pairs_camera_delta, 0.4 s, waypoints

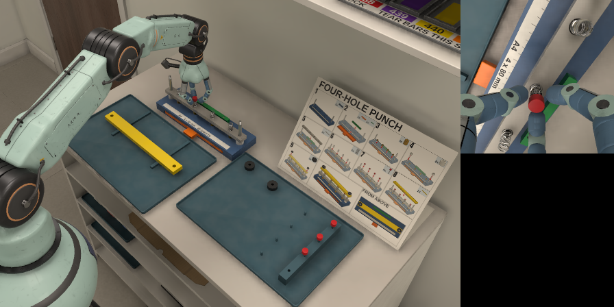R -112 -179 1586, -1 68 73, 69 -52 50, 22, tips 0 -19 146, 16 9 146, -17 9 147. Base. Camera 1125, 0 -69 -73

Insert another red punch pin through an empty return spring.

position x=+6 y=-4 z=-23 grip=+1 thumb thumb_x=+0 thumb_y=-1 thumb_z=+0 index index_x=+0 index_y=+0 index_z=+0 middle middle_x=+0 middle_y=+0 middle_z=+0 | base forward=+0 left=+0 turn_left=+0.0
